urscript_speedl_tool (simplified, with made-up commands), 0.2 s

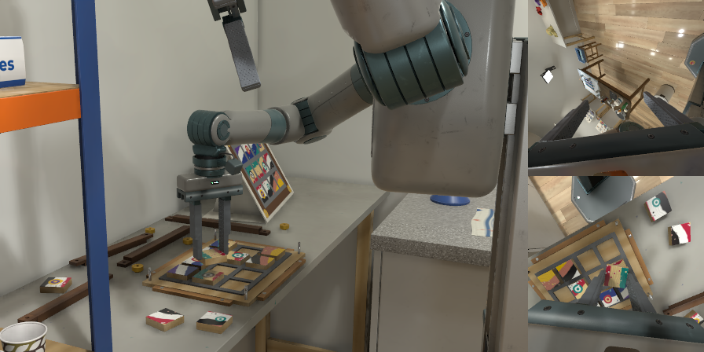R -108 463 1280, 0 100 0, -86 0 -51, 49. L -31 20 775, 23 64 -74, 20 71 67, 128. Base. Camera 539, 0 23 97, 100 -1 0

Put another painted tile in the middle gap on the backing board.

right: speedl(in_tool([-0.092, -0.072, 0.014, 0.01, -0.01, 1.93]), a=5)
right: rq_move(177)
left: speedl(in_tool([0.000, 0.000, 0.000, 0.00, 0.00, 0.00]), a=5)
left: rq_move(0)
set_base([0.000, 0.000, 0.00])
